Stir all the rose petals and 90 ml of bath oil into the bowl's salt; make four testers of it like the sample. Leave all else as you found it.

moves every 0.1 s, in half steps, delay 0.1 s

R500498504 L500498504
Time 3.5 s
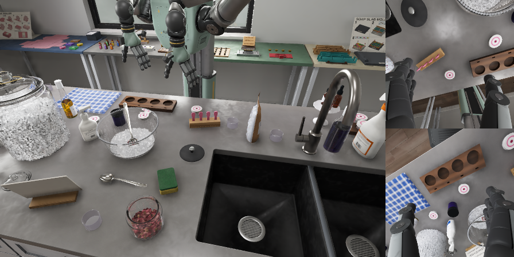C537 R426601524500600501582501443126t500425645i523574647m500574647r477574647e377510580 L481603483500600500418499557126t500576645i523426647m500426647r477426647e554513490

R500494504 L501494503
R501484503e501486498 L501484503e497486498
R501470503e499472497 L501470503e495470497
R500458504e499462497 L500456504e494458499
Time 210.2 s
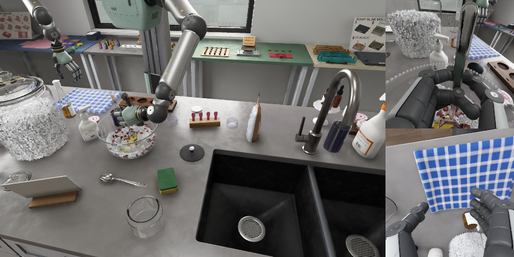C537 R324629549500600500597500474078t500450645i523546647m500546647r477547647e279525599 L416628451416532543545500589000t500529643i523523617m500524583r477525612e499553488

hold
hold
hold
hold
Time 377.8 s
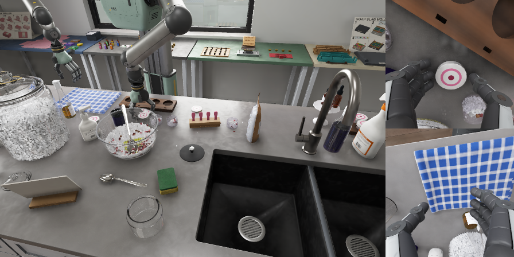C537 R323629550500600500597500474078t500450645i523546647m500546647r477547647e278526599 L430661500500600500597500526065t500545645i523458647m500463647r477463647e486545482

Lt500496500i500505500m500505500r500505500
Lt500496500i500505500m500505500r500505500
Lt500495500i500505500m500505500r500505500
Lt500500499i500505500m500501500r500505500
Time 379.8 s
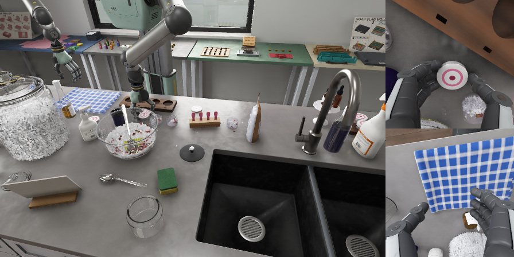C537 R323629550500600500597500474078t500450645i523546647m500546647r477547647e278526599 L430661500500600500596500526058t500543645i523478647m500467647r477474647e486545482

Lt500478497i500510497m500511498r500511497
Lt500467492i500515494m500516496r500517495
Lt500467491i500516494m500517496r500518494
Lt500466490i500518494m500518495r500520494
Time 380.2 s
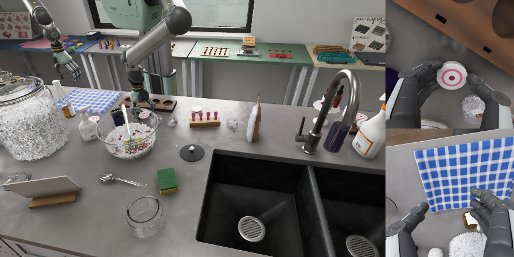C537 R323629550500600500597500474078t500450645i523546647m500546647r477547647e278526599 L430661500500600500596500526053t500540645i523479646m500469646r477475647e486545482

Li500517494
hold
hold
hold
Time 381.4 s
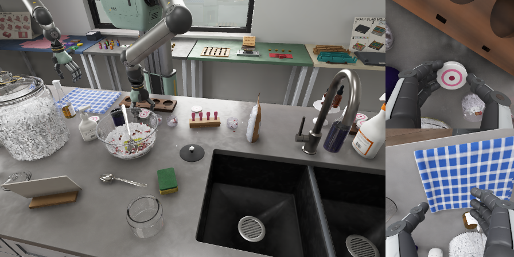C537 R323629549500600500597500474078t500450645i523546647m500546647r477547647e278526599 L430658500500600500596500526053t500540645i523480646m500469646r477476647e486543482

L489430503
L475420504
L459420506e465450489
L442434508
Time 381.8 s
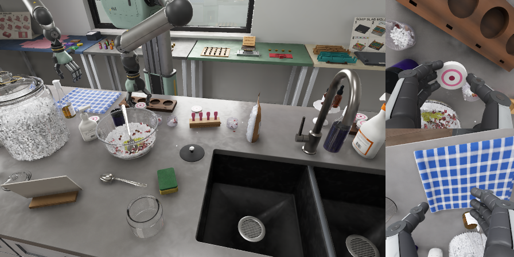C537 R324629550500600500597500474078t500450645i523546647m500546647r477547647e278526599 L425642501500600500597500526053t500540645i523480646m500469646r477476647e484534481

L428452511
L416474513
L410490515
L422498515
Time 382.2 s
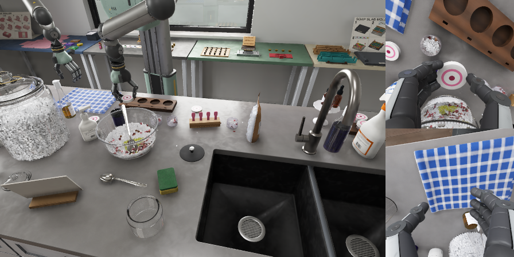C537 R323629549500600500597500474078t500450645i523546647m500546647r477547647e278526599 L407635503501600500597499526053t500540645i523480646m500469646r477476647e466531479

L443500511
L473500507e468498502
L494500503
hold
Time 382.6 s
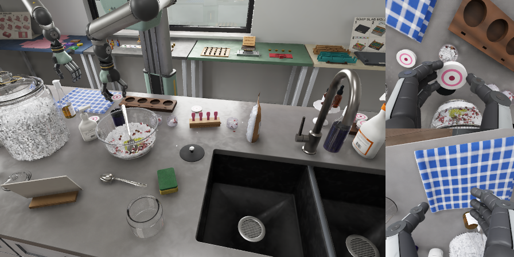C537 R323629550500600500597500474078t500450645i523546647m500546647r477547647e278526599 L398635505501600500597499526053t500540645i523480646m500469646r477476647e457531480

L504498500
hold
hold
L500506504497500501500
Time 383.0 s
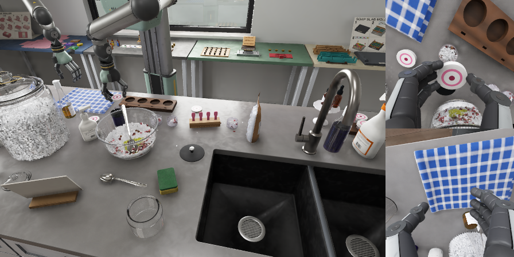C537 R323629550500600500597500474078t500450645i523546647m500546647r477547647e278526599 L399635504501600500597499526053t500540645i523480646m500469646r477476647e458531480

L496514511493500500500
L491524520488500497500
L487534527483500497500
L485544530481500496500i500516495
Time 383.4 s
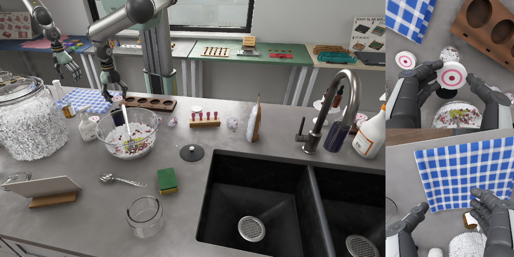C537 R323629550500600500597500474078t500450645i523546647m500546647r477547647e278526599 L397640507502600494596500526053t500540645i523480646m500469646r477476647e453533480

L486546529481502496500
L492538518488502497500
L500530507496500500500
L505518499
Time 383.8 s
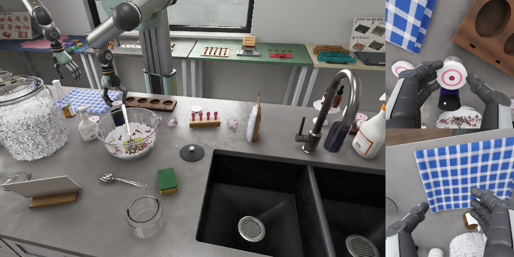C537 R323629550500600500597500474078t500450645i523546647m500546647r477547647e278526599 L394650511505598483597500526053t500540645i523480646m500469646r477476647e438542484

L506512494
L504506493502500501500
L504504493506500501500
L505502496511500504500e532492489
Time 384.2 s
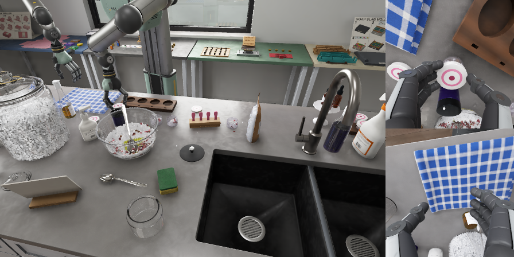C537 R323629550500600500597500474078t500450645i523546647m500546647r477547647e278526599 L395652510504599485597500526053t500540645i523480646m500469646r477476647e441543484

L505504496518500506500
L505504496519500504500
L505508496519500504500
L505516499
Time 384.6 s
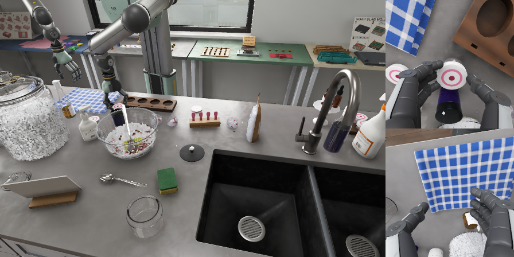C537 R323629550500600500597500474078t500450645i523546647m500546647r477547647e278526599 L395652509501600498597500526053t500540644i523480647m500469646r477476647e449542482

L504522500503500502500
L504528500
L504532500
L504530500
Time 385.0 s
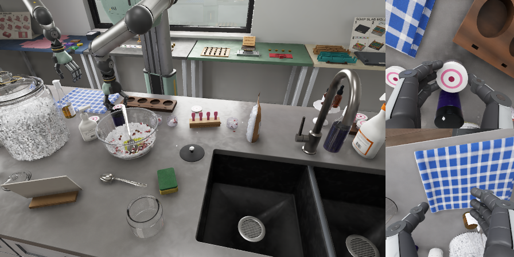C537 R323629550500600500597500474078t500450645i523546647m500546647r477547647e279526599 L395655509501600499597499526053t500540644i523480646m500469646r477476646e449544482

L504526500
hold
hold
hold
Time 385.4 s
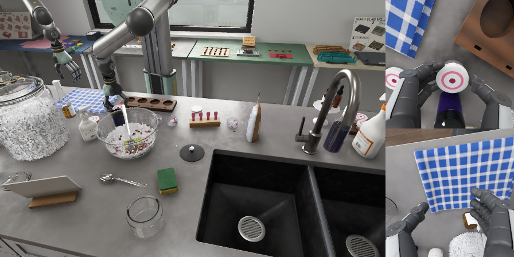C537 R323629550500600500597500474078t500450645i523546647m500546647r477547647e279526599 L394656509499600499597502526053t500541644i523482645m500470645r477477646e450545482

hold
hold
hold
hold
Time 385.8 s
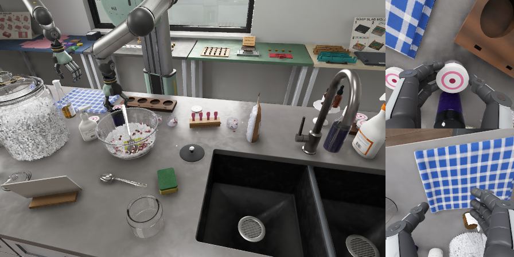C537 R323629550500600500597500474078t500450645i523546647m500546647r477547647e279526599 L394656509498600499597502526053t500541644i523482645m500470645r477477646e450545482

hold
hold
hold
hold
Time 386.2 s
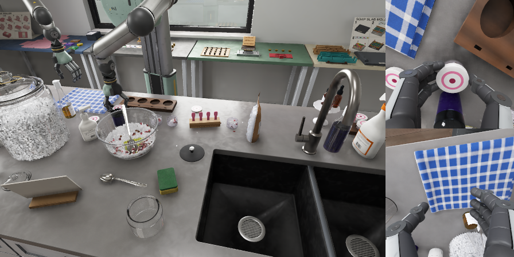C537 R323629550500600500597500474078t500450645i523546647m500546647r477547647e279526599 L394656509498600499597502526053t500541644i523482645m500470645r477477646e450545482

hold
hold
hold
hold
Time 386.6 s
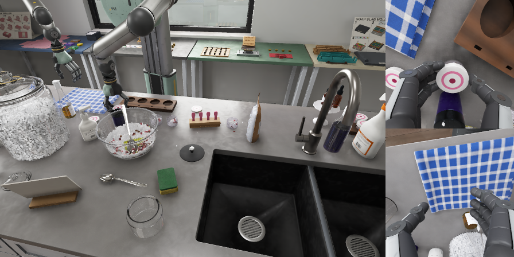C537 R323629550500600500597500474078t500450645i523546647m500546647r477547647e279526599 L394656509498600499597502526053t500541644i523482645m500470645r477477646e450545482

hold
hold
hold
hold
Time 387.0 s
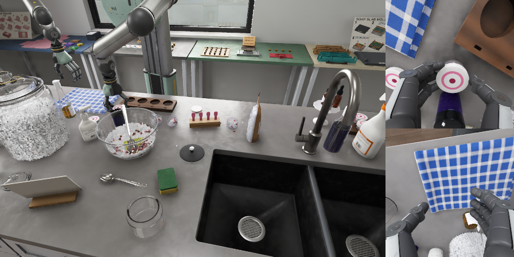C537 R323629550500600500597500474078t500450645i523546647m500546647r477547647e279526599 L394656509498600499597502526053t500541644i523482645m500470645r477477646e450545482

hold
hold
hold
hold
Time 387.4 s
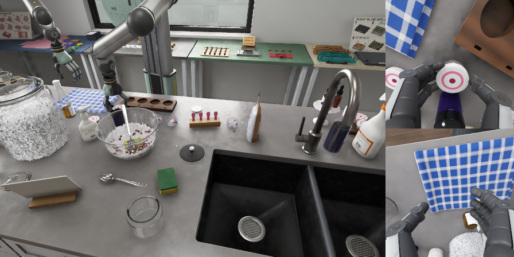C537 R323629550500600500597500474078t500450645i523546647m500546647r477547647e279526599 L394656509498600499597502526053t500541644i523482645m500470645r477477646e451545482

hold
hold
hold
hold
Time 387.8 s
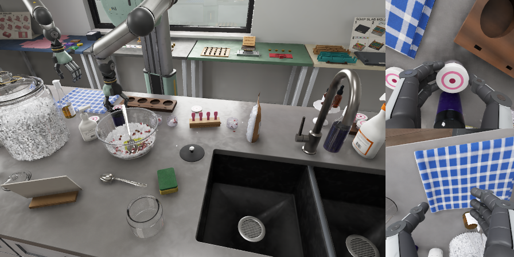C537 R323629550500600500597500474078t500450645i523546647m500546647r477547647e279526599 L394656509498600499597502526053t500541644i523482645m500470645r477477646e451545482

hold
hold
hold
hold
